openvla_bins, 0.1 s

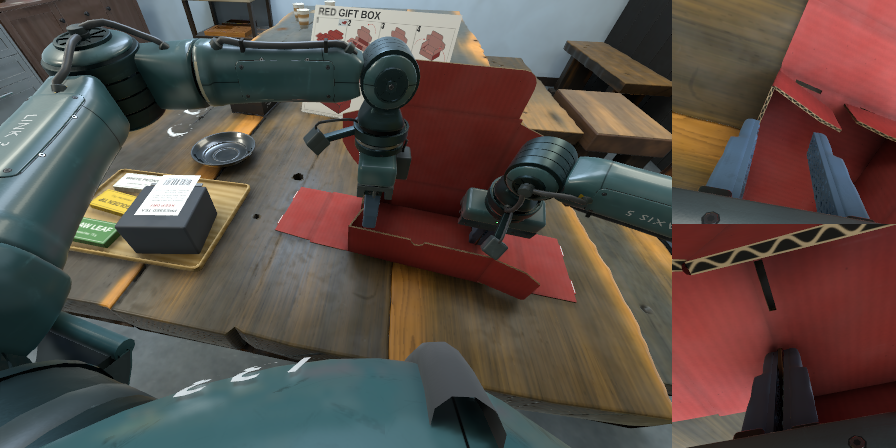R 269 25 530, 9 45 89, -96 -22 20, 2. L 56 -23 461, -1 69 73, 11 -72 68, 39. Base. Head 18 47. Camera 419, 0 -69 -73

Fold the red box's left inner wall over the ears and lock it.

128 128 128 128 128 128 0 122 123 129 128 115 112 104 128 128 128 128 128
